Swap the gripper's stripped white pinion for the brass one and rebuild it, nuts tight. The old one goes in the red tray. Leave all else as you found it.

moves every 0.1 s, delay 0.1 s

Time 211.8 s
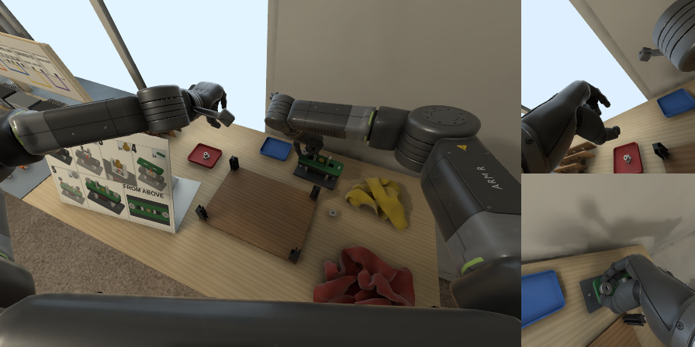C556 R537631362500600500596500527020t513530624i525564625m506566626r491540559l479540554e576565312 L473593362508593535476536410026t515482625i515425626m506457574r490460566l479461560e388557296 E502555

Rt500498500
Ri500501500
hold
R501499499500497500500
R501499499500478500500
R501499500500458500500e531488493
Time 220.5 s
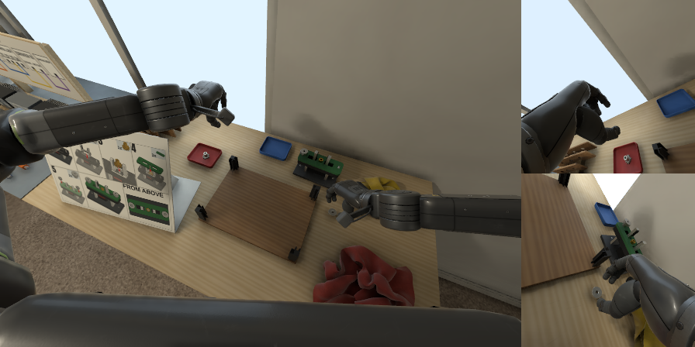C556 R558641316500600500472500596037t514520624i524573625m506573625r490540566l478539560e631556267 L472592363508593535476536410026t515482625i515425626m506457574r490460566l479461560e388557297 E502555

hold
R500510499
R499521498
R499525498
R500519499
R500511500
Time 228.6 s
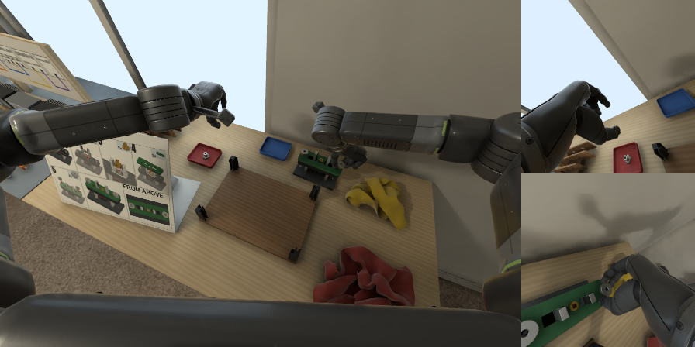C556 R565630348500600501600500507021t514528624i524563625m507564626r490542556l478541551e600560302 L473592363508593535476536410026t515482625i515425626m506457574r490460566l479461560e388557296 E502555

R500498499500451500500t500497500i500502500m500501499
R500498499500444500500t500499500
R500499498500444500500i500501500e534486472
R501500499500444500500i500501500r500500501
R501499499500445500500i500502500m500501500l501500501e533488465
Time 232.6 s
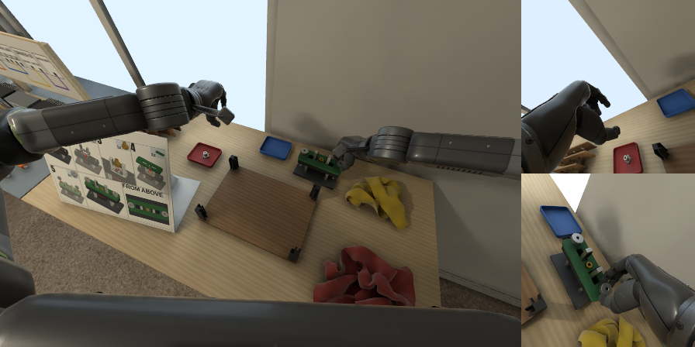C556 R565630348500600499511501599018t514530624i524562626m506563625r490540559l479539554e621553283 L472592363508593535476536410026t515482625i515425626m506457574r490460566l479461560e387557297 E502555

R500498500501556500500e468511535
R499498500500556499500
R499498500500556499500e463507533
R499499499500556499500t501507498i499496499m500497499
R500498499500556500500t501501500i500499500m500499500e465512524
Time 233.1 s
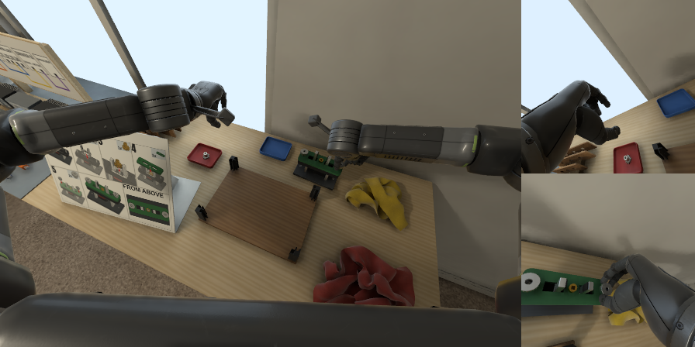C556 R565630348500600501588500547018t513530625i524562626m506563625r490541557l479540552e605559299 L472593363508593535476536410026t515482625i515425626m506457574r490460566l479461560e388557297 E502555

R499498499499537500500t501499500i500501500m500501500
R499498499499496500500t501498500i500502500m500501500
R500499499499461500500t501498500i500502500m500502500e521488487
R501499498500446500500t500497500i500502500m500502499
R501499498500443500500i500503500m500503499e534484474
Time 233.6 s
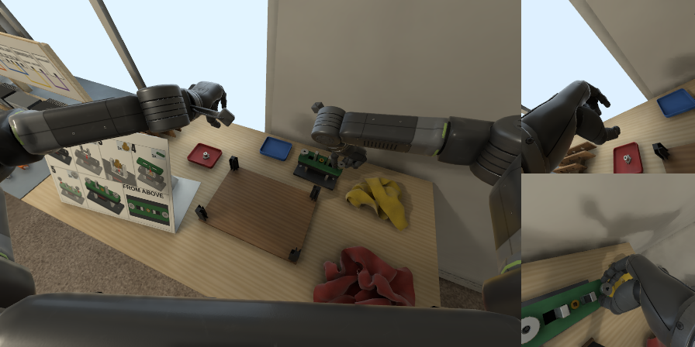C556 R565630348500600500591500541023t514527625i525565626m506566626r490541557l479540552e607558297 L473592362508593535476536410026t515482625i515425626m506457574r490460566l479461560e388557296 E502555

R500500498500444500500i500503500m500501500r500500502l500500502
R500499499500444500500t501500500i499502499r500499504l501498503
R500499499500444501500l500499505e532488464
R501499499500444501500t501506500i499493500m500495500r500500507l500499506
R501499499500445501500i500496500m500494500e518484475
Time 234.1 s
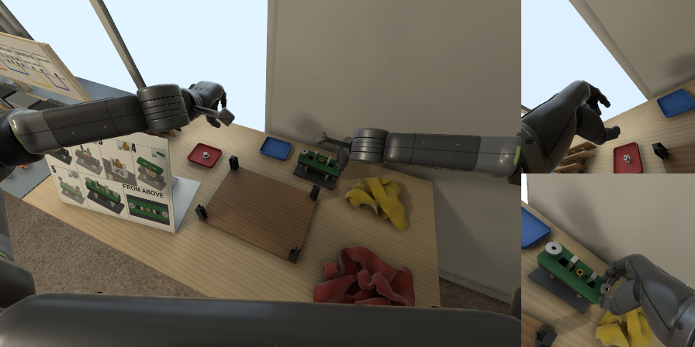C556 R564630348501600499517501599026t514526625i524567625m506567626r490540561l479539556e623552281 L472592363508593535476536410026t515482625i515425626m506457574r490460566l479461560e388557297 E502555

R501499499500461501500t500506500i500495500m500494500e508481488
R501498500501498501500t500502499m500499499
R499498500501531501500t500506498i499495498m500498498r500500499l501500499e492504512
R499499500501549500500t501510497i499493498m500496498r500500497l501500497
R499498500500555500500t503513497m500495498
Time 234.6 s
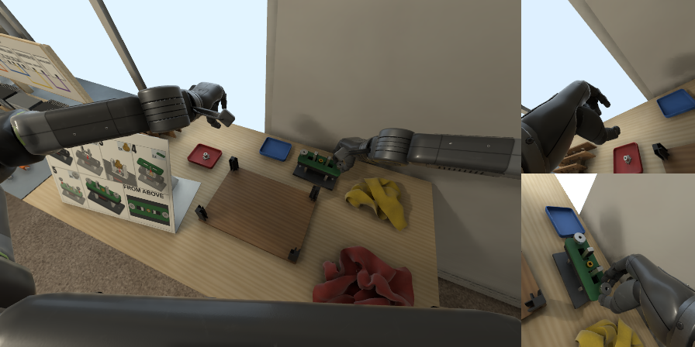C556 R565630348500600500502500600019t513529624i524563625m506563625r490540565l479539559e622549283 L472592363508593535476536410026t515482625i515425626m506457574r490460566l479461560e387557297 E502555

R499498500500557500500r500500497l501500497e468511536
R499498500500557499500i499494498m500495498r500500497l501500497
R499498500500556499500e462512534
R499498500500557499500t503509498i499495499m500496499
R499498500500556499500t501503500i500499500m500499500r500500501l500500501e466513524
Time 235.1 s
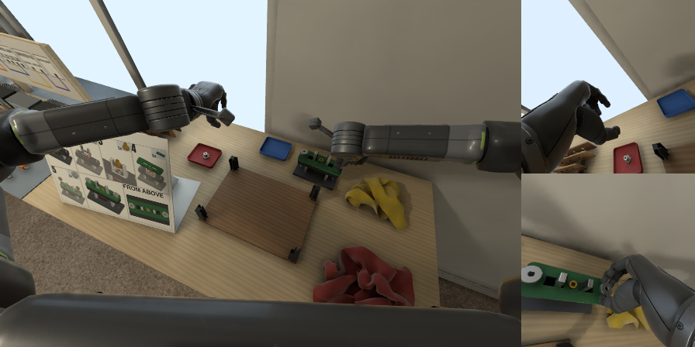C556 R565631348500600500584500554018t513530624i524562625m506563625r491540561l480539555e606556298 L472592363508593535476536410026t515482625i515425626m506457574r490460566l479461560e388557297 E502555

R499498500500550500500t500499500i500501500m500501500
R499498500500514500500t500499500i500501500m500501500
R500499500500474500500t501498500i500502500m500501500r500500501
R501499498500449500500t501497500i500502500m500501499e528484482
R501498498500444500500i500503500m500502499
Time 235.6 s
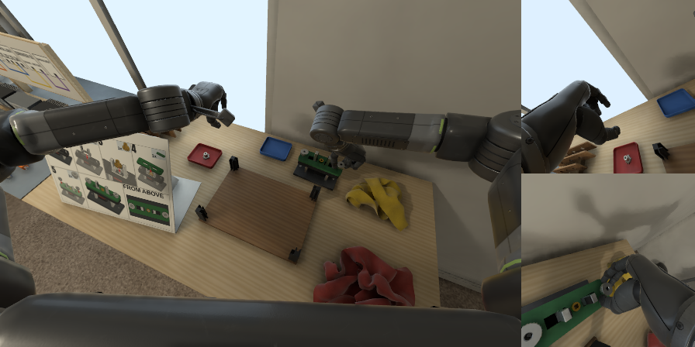C556 R565631348500600500594500533022t513528625i525565626m506566626r491540562l479539556e606557299 L473593362508593535476536410026t515482625i515425626m506457574r490460566l479461560e388557296 E502555

R500498498500444500500m500502499
R500499499500445500500m500501500l500500501e534489468
R501499499500444500500t501500500r500500502l500500502
R501499499500444500500t501505500i499496500m500498501r499500504l500500504e528489466
R501499499500447501500t501507500i499494500m500495500l500500503
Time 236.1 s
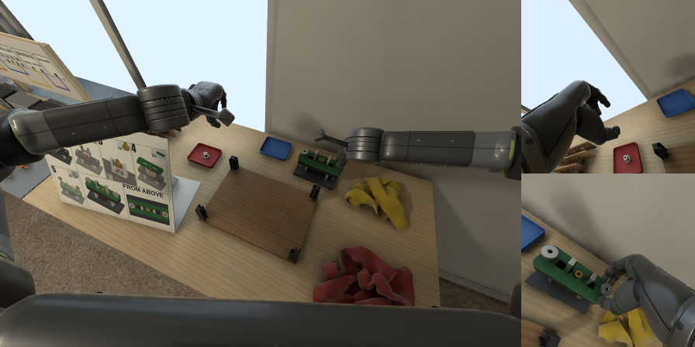C556 R565630348501600499524500597026t514526625i524567626m506567625r491540563l479539557e622550283 L472592363508593535476536410026t515482625i515425626m506457574r490460566l479461560e388557297 E502555

R501499499500451501500i499494500m500495500e513485481
R501500500500465501500t500501500i500494500m500494500
R501499501501484501500t500504499i500497499m500498499
Rt500510497i499496498m500497498r500500498l500500498
Rt500516496i499495498m500497498r500500497l501500497
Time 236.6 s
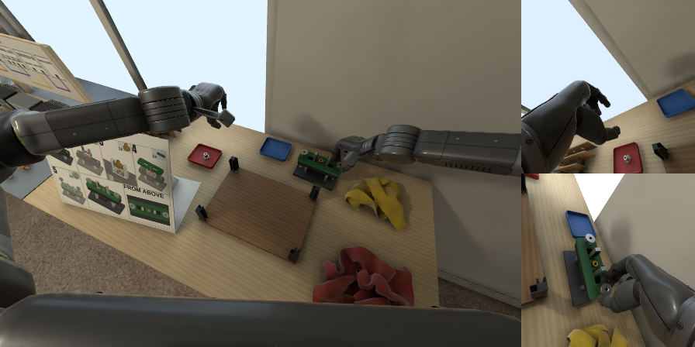C556 R565631348500600500465500594020t516528625i524562626m506563626r490540566l479539560e625547278 L472593363508593535476536410026t515482625i515425626m506457574r490460566l479461560e388557297 E502555

Rm500496498
R500499500500506500500t499514496i499494498r500500497l501501497
R500499500499525500500t499513496r500500497e499517502
R500499500500543500500l500500498
R501499500501553500500t501510497i499495499r500500497l500500498e484517522
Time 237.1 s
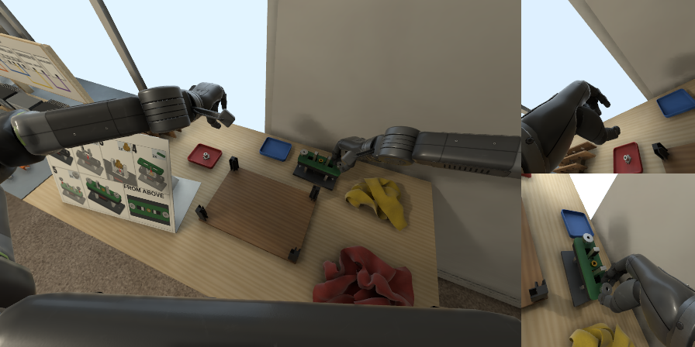C556 R565631348500600499486501599018t514531625i524562625m507564625r490540561l479540555e624552280 L472593363508593535476536410026t515482625i515425626m506457574r490460566l479461560e388557297 E502555

R501499500501556499500t502511497m499494498l500500498
R501499500500557499500t502512497r500501497l500501498
R501499499500556500500l500501498e466510535
R501499499500556500500i499495498r500501498e463505534
R501498499500557499500t501509498i499496499m500496499
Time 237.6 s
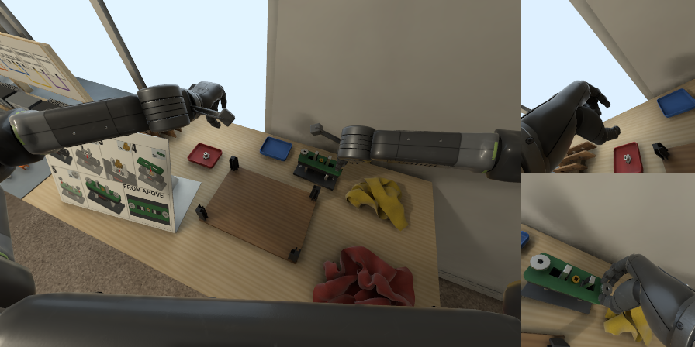C556 R565631348499600500574500567018t515530625i524562626m506564625r490541558l478541552e610556296 L472593363508593535476536410026t515482625i515425626m506457574r490460566l479461560e388557297 E502555

R501498498499556499500t500503500i500499500m500499500r500500501l500500501
R501499498499545499500t500499500i500501500m500501500e473513517
R500499498500508500500t500499500i500501500m500501500
R500499498500469500500t500498500i500502500m500502500
R501499498500448500500t500497500i500502500m500502500e529485481
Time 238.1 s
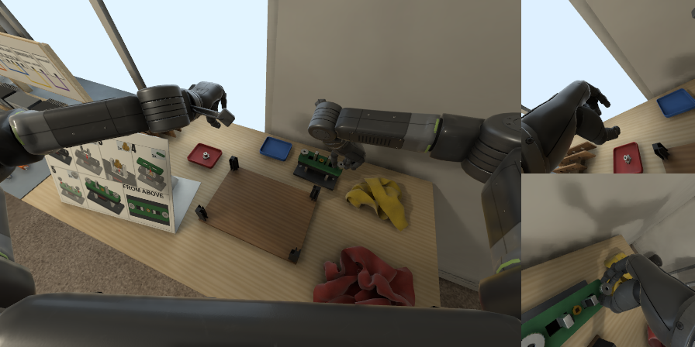C556 R565630348500600500599500517021t515529625i524564626m506566626r490541559l478541553e603559300 L473593362508593535476536410026t515482625i515425626m506457574r490460566l479461560e388557296 E502555

R501499498500444500500t500497500i500503500m500503500
R500499499500444500500m500501499e535484471
R500499499500444500500
R500499500500444501500i500501500m500499500r500500502l501499502
R500498499500444501500t500506499i499494499m500497500r500500508l501498507e529489465
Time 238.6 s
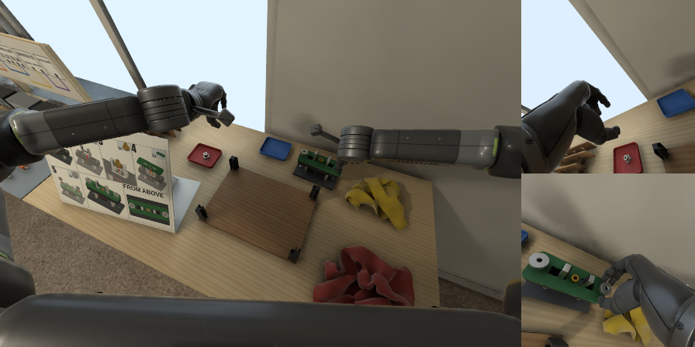C556 R565631348501600499542500591027t515526625i524567626m506568625r490541559l478541553e619553286 L472593363508593535476536410026t515482625i515425626m506457574r490460566l479461560e388557297 E502555

R500498499501447501500t500508499i499493499m500496500
R500498499501451501500m500495500r500500505e515485479
R500499499501481501500t500501500i500499500m501500500e507500489
R500498500501521501500t500504499i500497499m500499499r500500499l500501499
R500499500500547500500t500509497i499495498m500497498r500500497l500500498
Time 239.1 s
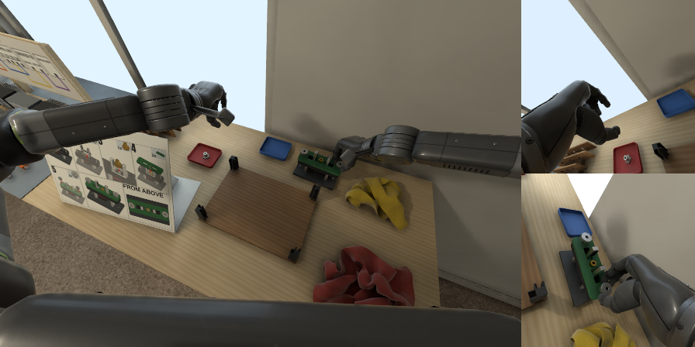C556 R565631348500600500480501598020t515530625i524563626m506565626r490540566l479539560e625551278 L472593363508593535476536410026t515482625i515425626m506457574r490460566l479461560e387557297 E502555

R500499500501555500500t501511497i499494498m500494498l501500497
R500498500501556500500r500500497l501500497e472511534
R500498500500556500500t501511497r500500497
R500498500500556499500r500500497l501500497e462508537
R500498499500557499500t501510497l500500498e462508533
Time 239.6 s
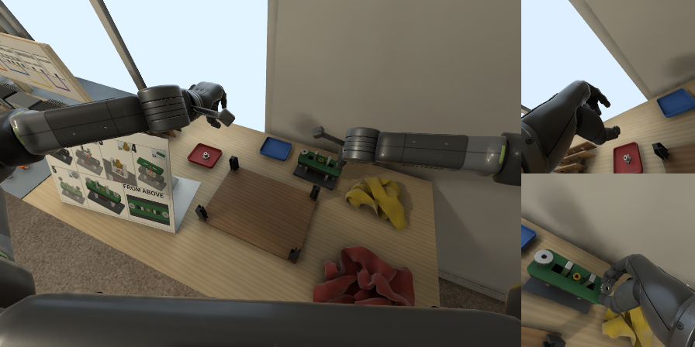C556 R565631348499600500568501573018t515531624i524562625m507565625r490540562l479539556e611558294 L472593363508593535476536410026t515482625i515425626m506457574r490460566l479461560e388557297 E502555

R501498499500556499500t501504499i500498499m500498499r500501500l500500499
R501498499499554500500t500499500i500501500m500501500r500500502l500500501e468513521
R500498498499525500500t500499500
R500499498500483499500t500499500i500502500m500502500l500500502
R501499498500454500500t500498500i500502500m500502500l500500501
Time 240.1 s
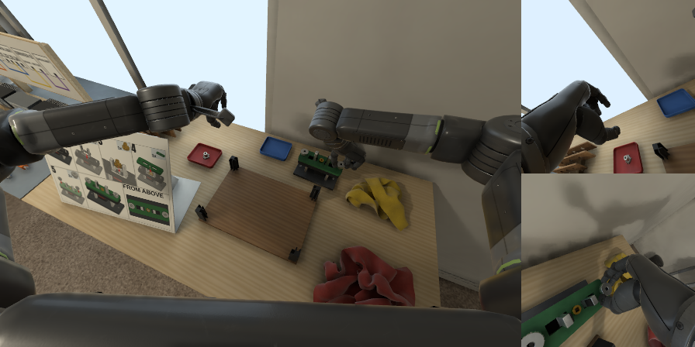C556 R565630348500600500599500511021t514529624i524564625m507567625r490540562l479539556e602561300 L473592362508593535476536410026t515482625i515425626m506457574r490460566l479461560e388557296 E502555

R501499498500444500500t500498500e533483477
R501499499500443500500t500498500m500499500
R500499499500444500500i500501500m500499500
R500499499500443500500e534487465
R500498499500443501500t501501500i499499500m500499500r500500504l500500503
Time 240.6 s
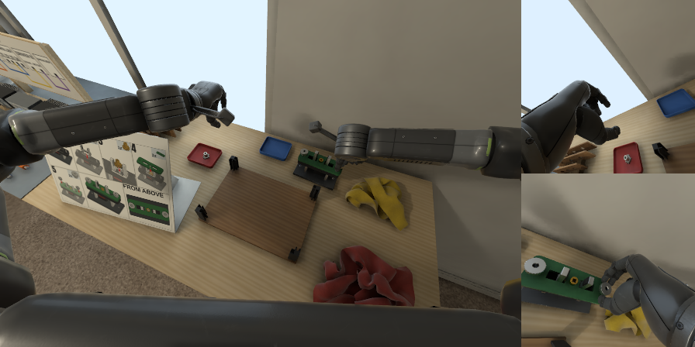C556 R565631348501600499550500587025t514527624i524566625m507567625r490540563l479539556e618554287 L472592363508593535476536410026t515482625i515425626m506457574r490460566l479461560e388557297 E502555

R500499499500445501500t501505500i499495500m500495500
R500499499501449501500e517486476
R500499499501459501500t500505500i500501500m500498500e508482488
R500498499501477501500t500502499i500498499m500498499
Rt499506498i499496499m499496498r500500498l500500499
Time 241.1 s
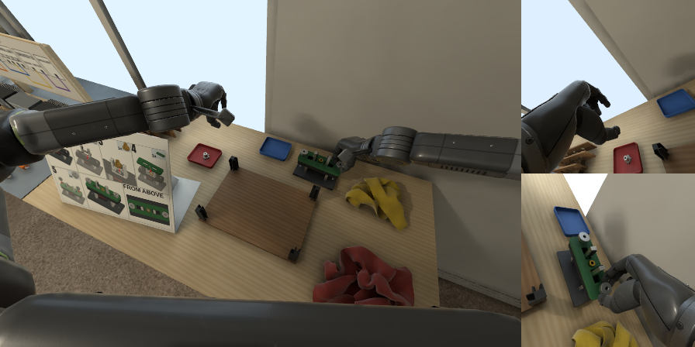C556 R565631348501600500469501595020t516530625i524565626m507565626r490540566l479539559e625547278 L472593363508593535476536410026t515482625i515425626m506457574r490460566l479461560e387557297 E502555

Rt500510497i499494499m499494498r500500497l501500497
Rt500511497
Rt499507498i500496499m500495498r500500497l501501497
R499498499500517500500r500500497l501500498e500513500
R499498499500538500500l500500498
